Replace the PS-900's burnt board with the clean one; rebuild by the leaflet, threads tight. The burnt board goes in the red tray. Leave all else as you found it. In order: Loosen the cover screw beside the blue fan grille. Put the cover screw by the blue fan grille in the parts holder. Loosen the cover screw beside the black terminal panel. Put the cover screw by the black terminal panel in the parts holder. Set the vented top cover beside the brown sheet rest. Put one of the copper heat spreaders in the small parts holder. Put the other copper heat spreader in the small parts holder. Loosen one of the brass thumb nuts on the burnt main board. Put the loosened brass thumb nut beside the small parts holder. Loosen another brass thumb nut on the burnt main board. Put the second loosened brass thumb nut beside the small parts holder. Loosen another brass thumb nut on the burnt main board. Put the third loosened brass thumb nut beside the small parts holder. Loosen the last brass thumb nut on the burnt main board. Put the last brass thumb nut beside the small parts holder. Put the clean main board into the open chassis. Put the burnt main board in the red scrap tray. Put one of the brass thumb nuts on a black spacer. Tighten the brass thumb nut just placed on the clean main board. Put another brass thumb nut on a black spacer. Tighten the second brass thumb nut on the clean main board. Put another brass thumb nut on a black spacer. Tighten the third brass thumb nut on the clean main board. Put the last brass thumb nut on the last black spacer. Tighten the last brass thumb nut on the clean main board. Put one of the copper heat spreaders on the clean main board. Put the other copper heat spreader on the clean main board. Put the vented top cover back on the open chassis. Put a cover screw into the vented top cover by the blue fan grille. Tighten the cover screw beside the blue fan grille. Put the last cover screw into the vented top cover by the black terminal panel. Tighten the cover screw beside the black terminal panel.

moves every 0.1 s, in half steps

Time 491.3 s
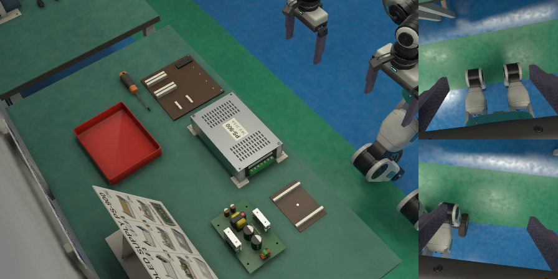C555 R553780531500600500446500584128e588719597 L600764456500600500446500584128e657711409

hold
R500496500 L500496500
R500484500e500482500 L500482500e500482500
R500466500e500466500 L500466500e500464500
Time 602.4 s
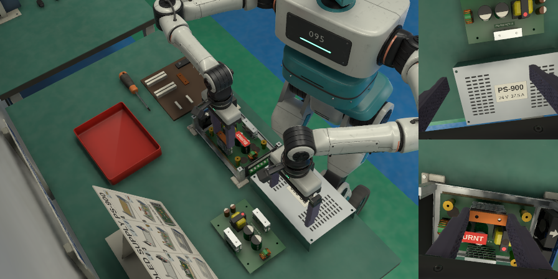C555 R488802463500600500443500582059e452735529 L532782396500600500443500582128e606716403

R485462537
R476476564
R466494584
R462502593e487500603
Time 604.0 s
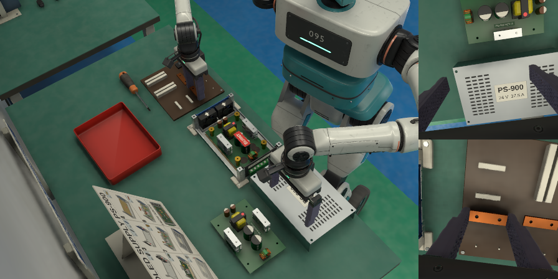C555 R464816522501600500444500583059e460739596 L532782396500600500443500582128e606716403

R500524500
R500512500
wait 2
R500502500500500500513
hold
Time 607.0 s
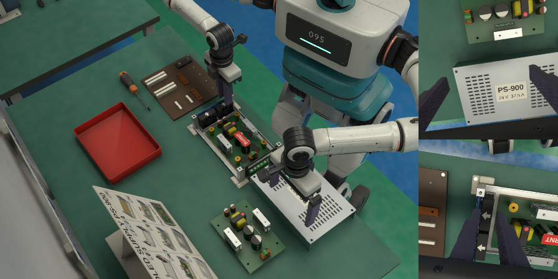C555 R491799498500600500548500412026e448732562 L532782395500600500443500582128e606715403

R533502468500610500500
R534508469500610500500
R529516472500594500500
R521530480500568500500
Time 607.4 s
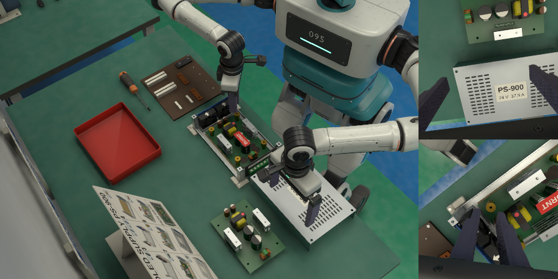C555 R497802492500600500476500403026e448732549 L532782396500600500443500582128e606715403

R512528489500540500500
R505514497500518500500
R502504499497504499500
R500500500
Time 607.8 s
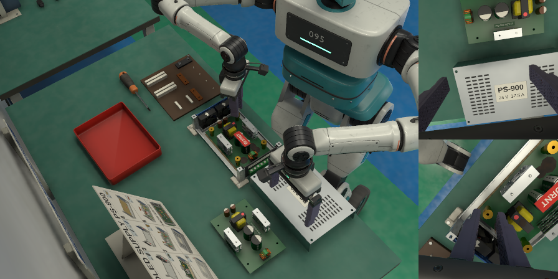C555 R499805491500600500464500407026e448734547 L532782396500600500443500582128e606715403

hold
R500508500
R500522500
R501530502
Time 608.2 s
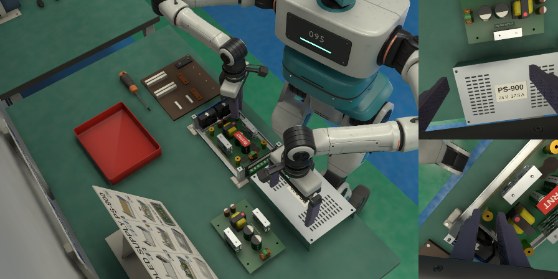C555 R499808491500600499464500407026e448735547 L532782396500600500443500582128e606715403

R498528501
R500520500500500500474
hold
hold
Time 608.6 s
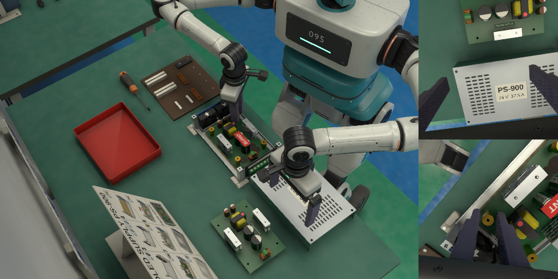C555 R499811491500600500464500407026e448737547 L532782396500600500443500582128e606715403

hold
hold
hold
R500500500500474500500e500492500
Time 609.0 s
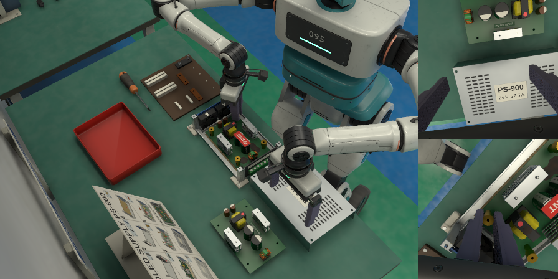C555 R499811491500600500464500407016e448737547 L532782396500600500443500582128e606715403

R500500500500428500500
R500500500500396500500
R500500500500386500500
R500500500500384500500e501496497
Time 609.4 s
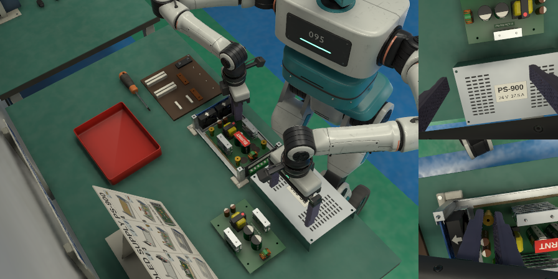C555 R499811491501600500541500409016e448737547 L532782396500600500443500582128e606715403

R500500500500384500500
R500500500498384501500
R500500500498384501500e499494503
R500500500500384500500
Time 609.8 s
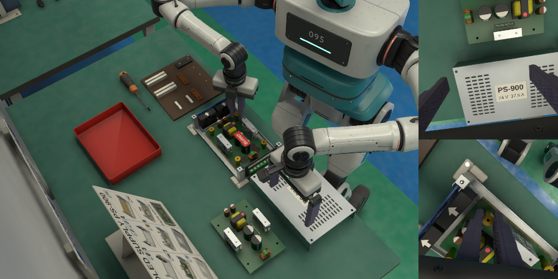C555 R499811491500600500593500463016e448736546 L532782396500600500443500582128e606715403

R500500500500384500500
R500500500500386500500e501496497
R500500500500386500500
R500500500500384500500
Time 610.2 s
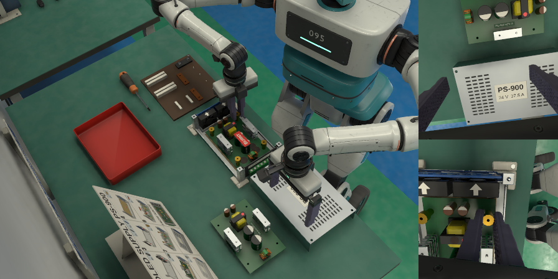C555 R499811491500600500588500547016e448735546 L532782396500600500443500582128e606715403

R500500500500384500500
R500500500500384500500e500494500
R500500500500384500500
R500500500500384500500
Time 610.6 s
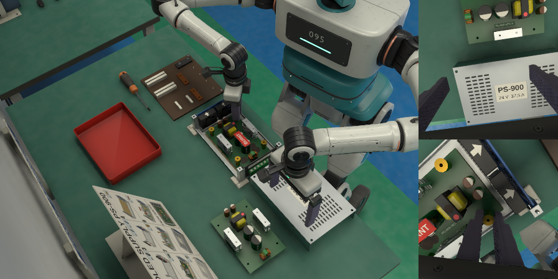C555 R499811491500600500510500600016e448735546 L532782395500600500443500582128e606715403

R500500500500384500500e501496497
R500500500500384500500
R500500500500384500500
R500500500500386500500e500496500
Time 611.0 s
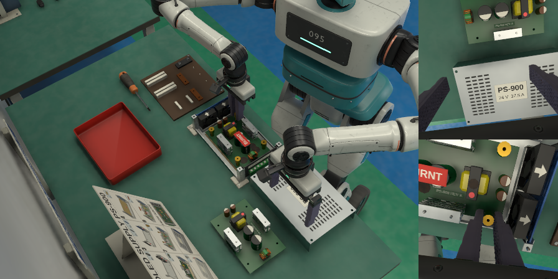C555 R499811491500600500430500572016e448734546 L532782396500600500443500582128e606715403

R500500500500386500500
R500500500500384500500
R500500500500384500500
R500500500500384500500e500494500
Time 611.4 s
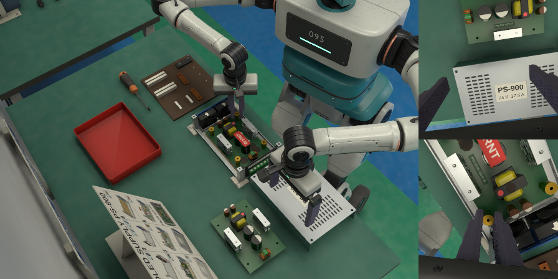C555 R499811491500600500400500493016e448734546 L532782396500600500443500582128e606715403

R500500500500384500500
R500500500500438500510
R500500500500532500508
R500500500500596500500
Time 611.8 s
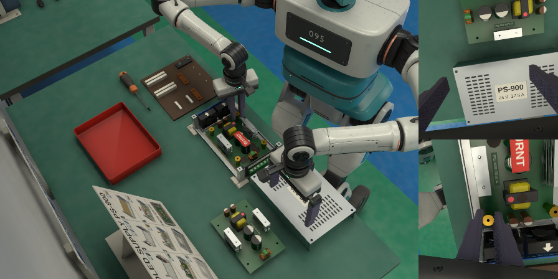C555 R499811491500600500403500477018e448734546 L532782396500600500443500582128e606715403

R500500500500616500500e500498500
R499500498500620500500
R500500500500620500500
R500500500499620498500e501502502
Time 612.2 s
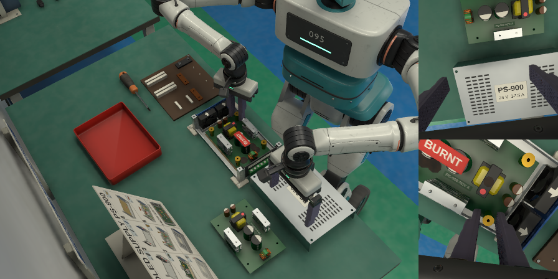C555 R499811491500600500415500553024e448734546 L532782396500600500443500582128e606715403

R500500500499618498500
R500500500500618500500
R498502501500620500500e502500499
R500500500500620500500
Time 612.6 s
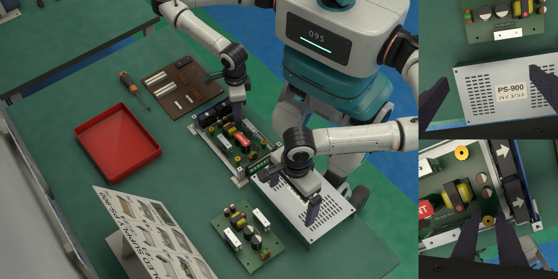C555 R498812491500600500500500600024e448734546 L532782396500600500443500582128e606715403

R500500500500618500500
R500500500500618500500
R500500500500620500500e500500500
R500500500500620500500
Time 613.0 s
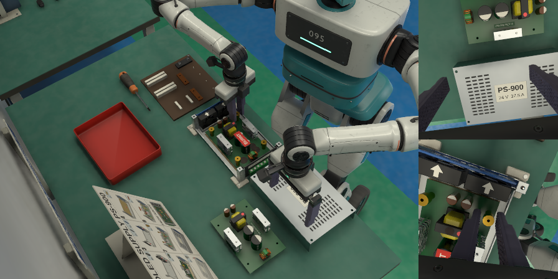C555 R498811491500600500578500562024e448735546 L532782396500600500443500582128e606715403

R500500500500618500500
R500500500500618500500e499500503
R500500500500620500500
R500500500500620500500
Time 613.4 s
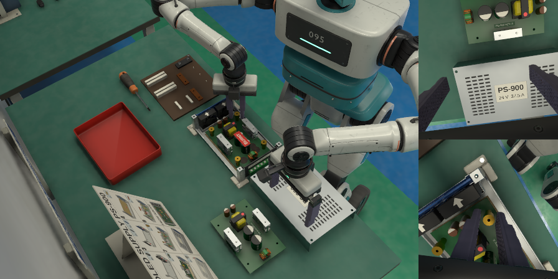C555 R498811491500600500597500477024e448735546 L532782395500600500443500582128e606715403

R500500500500620500500
R500500500500618500500e500496500
R500500500500618500500
R500500500500620500500
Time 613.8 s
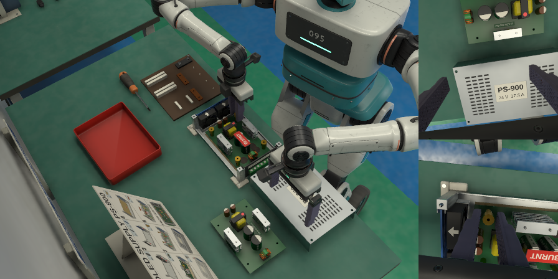C555 R498811491501600500543500410024e448736547 L532782396500600500443500582128e606715403

R500500500500620500500
R500500500501618502500e500498496
R500500500500618500500
R500500500500592500476
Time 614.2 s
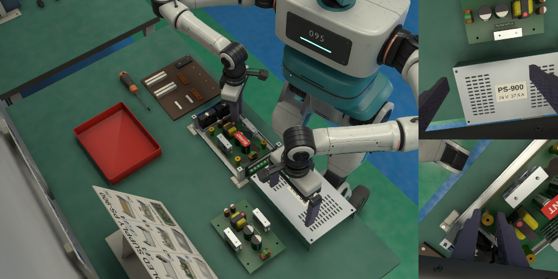C555 R498811491500600499467499406024e448736547 L532782396500600500443500582128e606715403

R500500500502546499500
hold
R500500500
hold
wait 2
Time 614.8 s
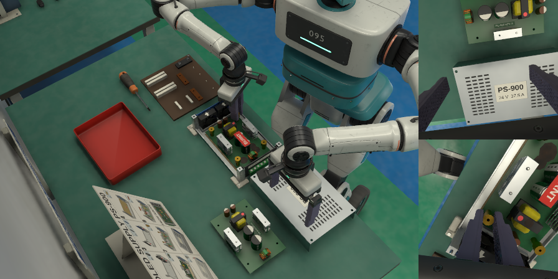C555 R498811491500600500449500414016e448737547 L532782396500600500443500582128e606715403

hold
R500500500500450500500
R500500500500400500500
R500500500498384501500e502494499
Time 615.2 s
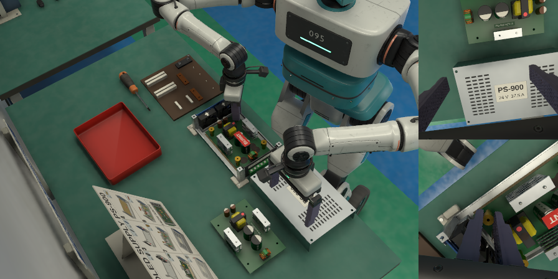C555 R498811491500600500483500401016e448737546 L532782396500600500443500582128e606715403

R500500500498382501500
R500500500500380500500
R500500500500380500500e500498500
R500500500500382500500
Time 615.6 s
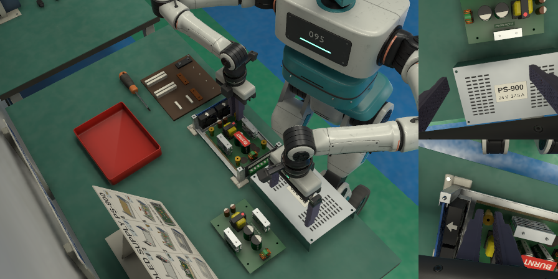C555 R498811491500600500566500425016e448736546 L532782396500600500443500582128e606715403

R500500500500382500500e500496500
R500500500500380500500
R500500500500380500500e500494500
R498500501500382500500
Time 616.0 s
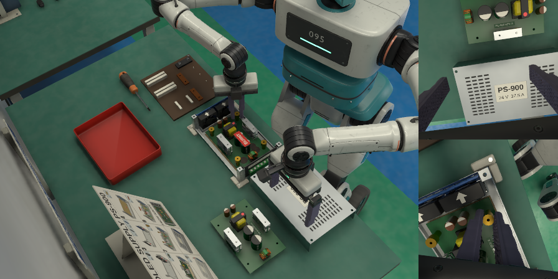C555 R499811491500600500599500516016e448735546 L532782396500600500443500582128e606715403

R498500501500382500500
R498500501500380500500e499496503
R498500501500380500500
R498500501500380500500
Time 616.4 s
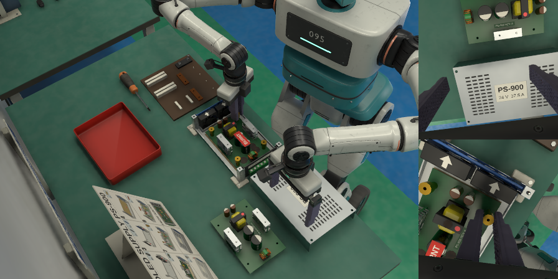C555 R499811491500600500549500587016e448735546 L532782396500600500443500582128e606715403

R498500501500382500500e499496503
R498500501500382500500
R497500499500380500500
R497500499500380500500e500496500
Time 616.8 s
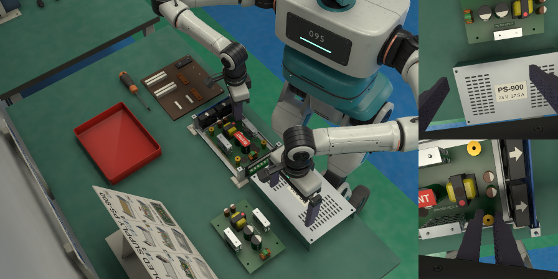C555 R499811491500600500473500596016e448735546 L532782396500600500443500582128e606715403

R497502499500382500500
R497502499500382500500
R497502499500380500500
R499502498498380501500e499494503
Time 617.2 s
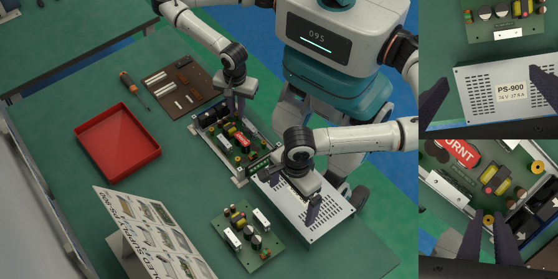C555 R499811491500600500408500538016e448734546 L532782396500600500443500582128e606715403

R499502498498382501500
R499502498500382500500
R499502498500398500510
R499502498500480500508
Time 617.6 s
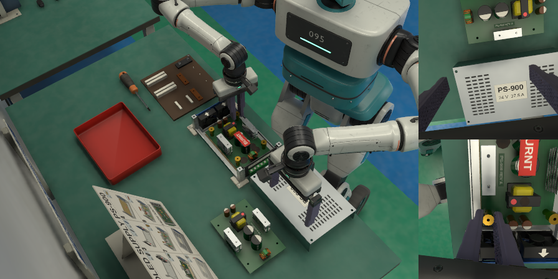C555 R499811491500600500411500455016e448734546 L532782396500600500443500582128e606715403

R499502498500570500500e501496497
R499502498500612500500
R499502498500620500500
R500500500500620500500
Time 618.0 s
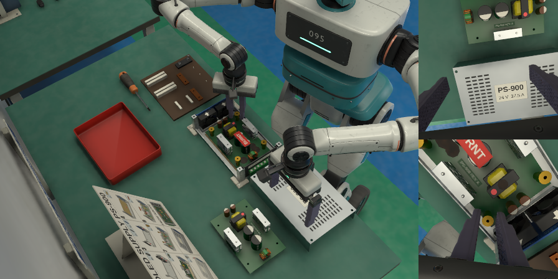C555 R498811491500600500402500522024e448734546 L532782396500600500443500582128e606715403

R500498500500620500500e500500500
R500500500500620500500
R500500500500620500500e500496500
R500500500500618500500
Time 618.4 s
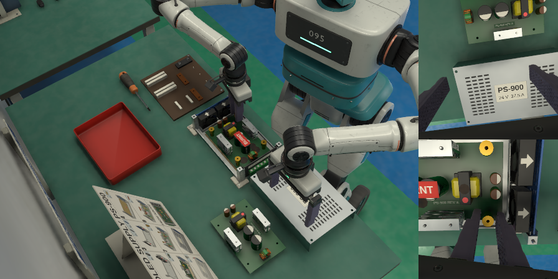C555 R498811491500600500457500590024e448734546 L532782396500600500443500582128e606715403

R502500499500618500500
R502500499499620498500
R500500500500620500500e499500503
R499500503500618500500
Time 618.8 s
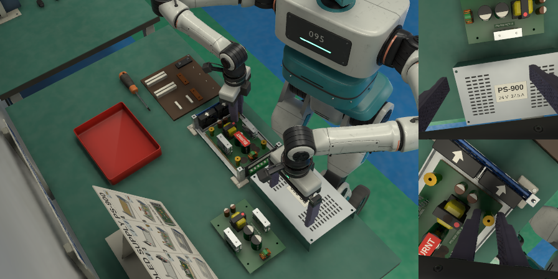C555 R498811491500600500554500584024e448735546 L532782396500600500443500582128e606715403

R500500500500618500500
R500500500500620500500e500498500
R500500500500620500500
R502500499500618500500
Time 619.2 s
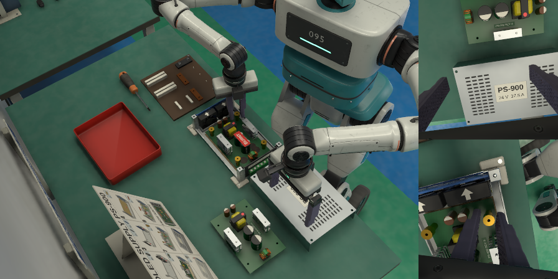C555 R498811491500600500599500510024e448735546 L532782396500600500443500582128e606715403

R500500500500618500500
R500500500500620500500e500498500
R500500500500620500500
R500500500500618500500
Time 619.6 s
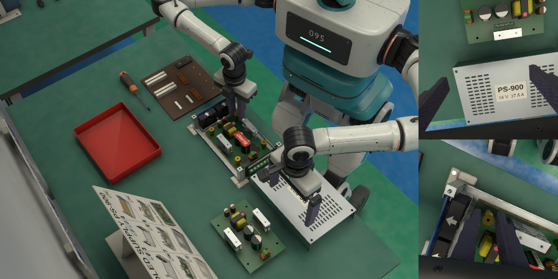C555 R499811491500600500570500429024e448735546 L532782396500600500443500582128e606715403

R500502500500618500500
R500500500500620500500e502500499
R500500500500620500500
R500498500500618500500
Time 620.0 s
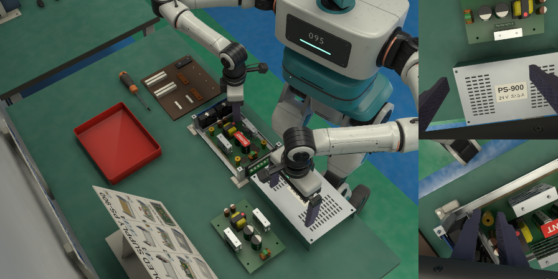C555 R499811491500600499488499401024e448736547 L532782395500600500443500582128e606716404

R500498500502610499476
R500502500502570499500
R500502500500526500500
hold
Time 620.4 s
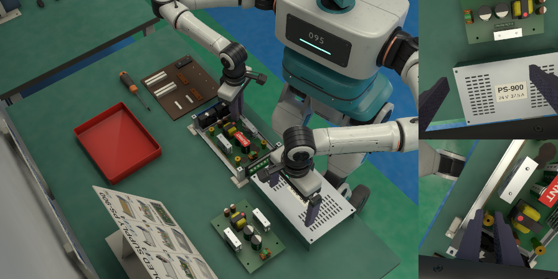C555 R499811491500600500448500415017e448737547 L532782396500600500443500582128e606716404

hold
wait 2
R500500500500450500500
R500500500500400500500
R500500500500382500500
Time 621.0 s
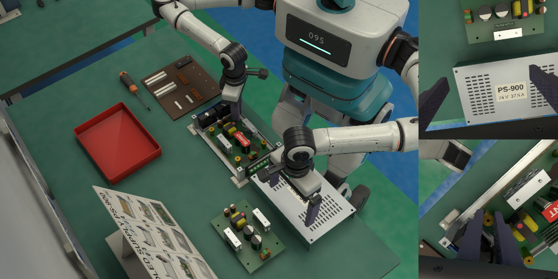C555 R499811491501600500482500402016e448738547 L532782396500600500443500582128e606716404

R500500500500382500500e501494497
R500500500500382500500
R500500500498380501500
R500500500498380501500
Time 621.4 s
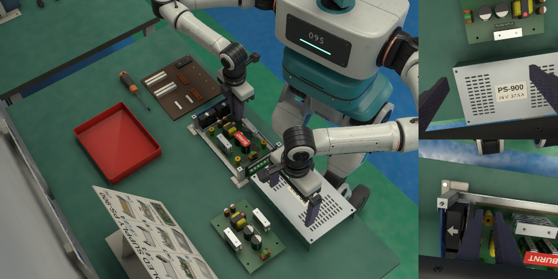C555 R499811491500600500566500425016e448737547 L532782396500600500443500582128e606716404

R500500500500382500500e501494497
R500500500500382500500
R500500500500380500500
R500500500500380500500
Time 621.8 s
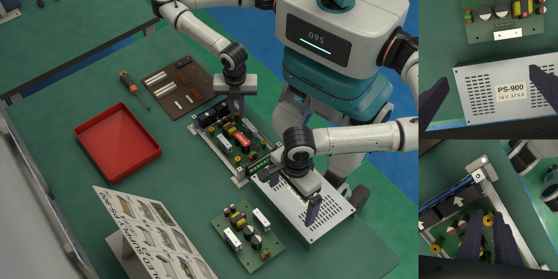C555 R499811491500600500600500504016e448737546 L532782396500600500443500582128e606716403

R500500500500380500500e500494500
R500500500500380500500
R500500500500382500500
R500500500500382500500
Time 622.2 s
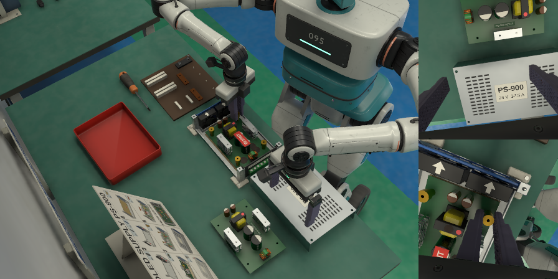C555 R499811491500600500559500581016e448736546 L532782396500600500443500582128e606716404

R500500500500380500500e500494500
R500500500500380500500
R500500500500380500500
R500500500500380500500e497498504
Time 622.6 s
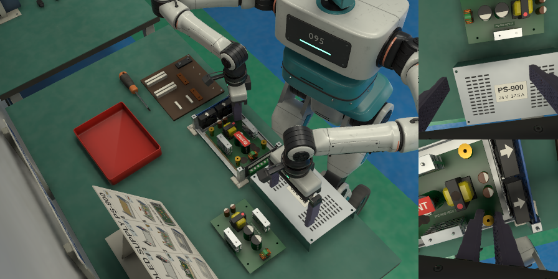C555 R499811491500600500484500599016e448736546 L532782396500600500443500582128e606716404

R500500500500382500500
R500500500500382500500
R500500500500380500500e499498503
R500500500500380500500
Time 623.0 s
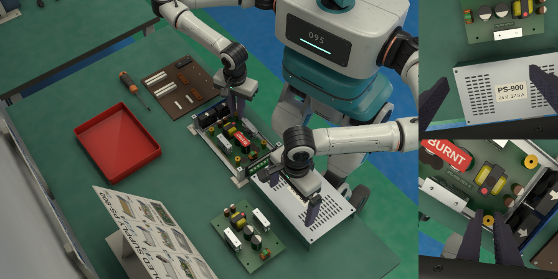C555 R499811491500600500408500539016e448736546 L532782396500600500443500582128e606716404

R500500500500380500500
R500500500500382500500e500498500
R500500500500398500510
R500502500500480500508
